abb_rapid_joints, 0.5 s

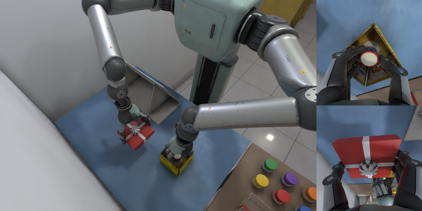R joints 102 14 -114 89 -56 14 -14, 556 16 127, 1 23 -97, -100 -2 -2, 116, tips 0 -69 145, 23 65 147, 0 65 147, -23 65 147. L joints 102 42 -123 112 -58 -4 114, 493 210 62, 8 -7 -99, -74 66 -10, 40, tips 0 30 147, 23 -17 146, 0 -28 149, -23 -16 147. Torso joints 726. Base. Camera 746 366 826, -41 -43 -81, -70 72 -3
T_ROB_R: MoveAbsJ [101.8,14.0,-113.5,88.6,-56.0,14.4,-14.0], vmax, fine, tool0;
T_ROB_R: g_MoveTo 116.5;
T_ROB_R: Set_thumb [0.0,-69.4,145.4];
T_ROB_R: Set_index [23.0,65.0,146.9];
T_ROB_R: Set_middle [0.0,64.8,146.6];
T_ROB_R: Set_ring [-23.0,64.6,146.7];
T_ROB_L: MoveAbsJ [101.7,42.5,-123.2,111.7,-57.9,-3.7,114.5], vmax, fine, tool0;
T_ROB_L: g_MoveTo 40.1;
T_ROB_L: Set_thumb [0.0,30.0,147.3];
T_ROB_L: Set_index [23.0,-17.0,146.0];
T_ROB_L: Set_middle [0.0,-27.7,148.7];
T_ROB_L: Set_ring [-23.0,-16.2,146.8];
Set_torso [726.1];
Set_base [0.0,0.0,0.0];

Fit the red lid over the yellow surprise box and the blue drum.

T_ROB_R: g_MoveTo 101.5;
T_ROB_R: Set_thumb [0.0,-57.0,148.2];
T_ROB_R: Set_index [23.0,59.0,148.0];
T_ROB_R: Set_middle [0.0,57.6,148.5];
T_ROB_R: Set_ring [-23.0,56.2,148.4];
T_ROB_L: MoveAbsJ [97.4,41.4,-124.4,108.8,-54.6,-6.5,112.5], vmax, fine, tool0;
T_ROB_L: g_MoveTo 25.0;
T_ROB_L: Set_thumb [0.0,25.6,146.7];
T_ROB_L: Set_index [23.0,-15.6,145.6];
T_ROB_L: Set_middle [0.0,-24.0,147.7];
T_ROB_L: Set_ring [-23.0,-14.4,146.5];
